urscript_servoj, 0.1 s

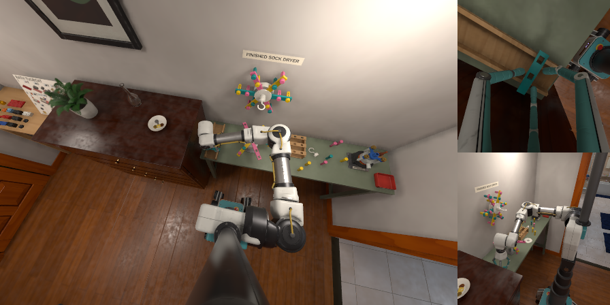R joints 91 -4 -104 100 83 -78 -75, 448 213 860, 6 0 -100, -100 1 -6, 45, tips 0 -29 200, 25 14 200, -25 14 200. Torso joints 354. Base. Camera 63 10 1853, 35 8 -93, 21 -98 0
servoj([1.5953, -0.0623, -1.8094, 1.7384, 1.4536, -1.3528, -1.3135])
rq_move(190)
set_thumb([0.000, -0.029, 0.200])
set_index([0.025, 0.014, 0.200])
set_middle([-0.025, 0.014, 0.200])
set_torso([0.354])
set_base([0.000, 0.000, 0.0000])

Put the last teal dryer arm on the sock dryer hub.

servoj([1.5709, -0.0652, -1.8318, 1.7275, 1.4266, -1.3346, -1.3095])
rq_move(200)
set_thumb([0.000, -0.024, 0.200])
set_index([0.021, 0.013, 0.200])
set_middle([-0.022, 0.012, 0.200])
set_base([0.000, 0.000, 0.0002])
